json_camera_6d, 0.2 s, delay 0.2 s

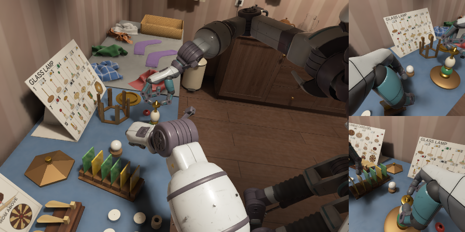R -76 -46 954, -15 97 21, -98 -10 -20, 14, tips 25 33 134, 26 80 136, 9 56 79. L -88 98 768, 3 48 88, 91 34 -22, 27, tips 22 -25 153, 22 -91 155, 9 -55 92. Base. Camera 1481, 14 -78 -61
{"right": {"position": [-0.076, -0.046, 0.954], "rotation": [0.166, 0.237, -0.957, -0.975, -0.105, -0.195], "gripper": 0.014, "thumb": [0.025, 0.033, 0.134], "index": [0.026, 0.080, 0.136], "middle": [0.009, 0.056, 0.079]}, "left": {"position": [-0.088, 0.098, 0.768], "rotation": [0.407, -0.809, 0.424, 0.913, 0.344, -0.220], "gripper": 0.027, "thumb": [0.022, -0.025, 0.153], "index": [0.022, -0.091, 0.155], "middle": [0.009, -0.055, 0.092]}, "base": [0.000, 0.000, 0.000]}

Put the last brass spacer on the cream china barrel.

{"right": {"position": [-0.079, -0.024, 0.971], "rotation": [0.166, 0.237, -0.957, -0.975, -0.105, -0.195], "gripper": 0.000, "thumb": [0.027, 0.049, 0.127], "index": [0.029, 0.064, 0.128], "middle": [0.009, 0.056, 0.079]}, "left": {"position": [-0.088, 0.098, 0.768], "rotation": [0.408, -0.809, 0.424, 0.913, 0.344, -0.220], "gripper": 0.027, "thumb": [0.022, -0.026, 0.153], "index": [0.022, -0.091, 0.154], "middle": [0.009, -0.055, 0.092]}, "base": [0.000, 0.000, 0.000]}
